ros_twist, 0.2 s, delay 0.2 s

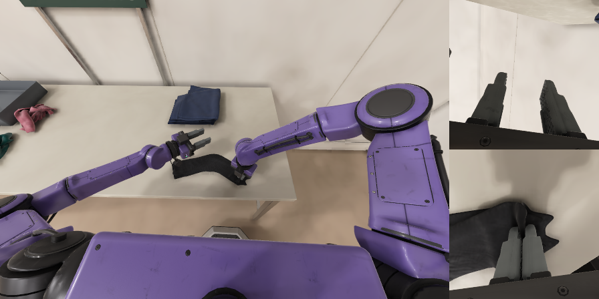R 398 -60 838, 0 0 -100, -54 -84 0, 6. L 503 107 983, 62 -77 -17, 79 61 9, 42. Base. Head 3 57. Camera 120 4 1485, 54 3 -84, 5 -100 0

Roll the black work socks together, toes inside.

right_twist: {linear: {x: 0.017, y: 0.018, z: 0.079}, angular: {x: 0.00, y: 0.01, z: -0.07}}
right_gripper: {position: 0.007}
left_twist: {linear: {x: 0.000, y: 0.000, z: 0.000}, angular: {x: 0.00, y: 0.00, z: 0.00}}
left_gripper: {position: 0.042}
cmd_vel: {linear: {x: 0.000, y: 0.000}, angular: {z: 0.00}}
head: {pan: 0.00, tilt: 0.00}
